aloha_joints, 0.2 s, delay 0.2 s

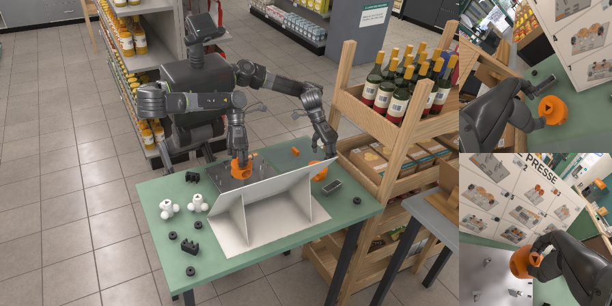R joints 120 15 -103 110 78 -92 115, 446 -16 156, 0 0 -100, 93 -38 0, 26, tips 15 27 124, 24 67 125, 6 69 125, -10 42 58, -21 41 53. L joints 61 57 -42 111 51 -89 46, 515 312 109, 0 0 -100, -99 -13 0, 47, tips 15 -16 124, 23 -78 125, 6 -78 125, -10 -40 66, -21 -39 60. Torso joints 259. Base. Camera 1319 -508 992, -70 35 -63, 46 89 -1
[1.060, 0.998, -0.726, 1.941, 0.898, -1.558, 0.805, 0.49, 0.015, -0.016, 0.124, 0.023, -0.078, 0.125, 0.006, -0.078, 0.125, -0.010, -0.040, 0.066, -0.021, -0.039, 0.060, 2.088, 0.257, -1.791, 1.914, 1.362, -1.610, 2.011, 0.27, 0.015, 0.027, 0.124, 0.024, 0.067, 0.125, 0.006, 0.069, 0.125, -0.010, 0.042, 0.058, -0.021, 0.041, 0.053, 0.259, 0.000, 0.000, 0.000]

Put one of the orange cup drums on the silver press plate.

[1.060, 0.998, -0.726, 1.941, 0.898, -1.558, 0.805, 0.49, 0.015, -0.016, 0.124, 0.023, -0.079, 0.125, 0.006, -0.078, 0.125, -0.010, -0.040, 0.065, -0.021, -0.039, 0.059, 2.048, 0.244, -1.823, 1.931, 1.309, -1.598, 2.057, 0.12, 0.016, 0.039, 0.121, 0.023, 0.061, 0.124, 0.006, 0.064, 0.124, -0.010, 0.043, 0.056, -0.021, 0.042, 0.052, 0.259, 0.000, 0.000, 0.000]
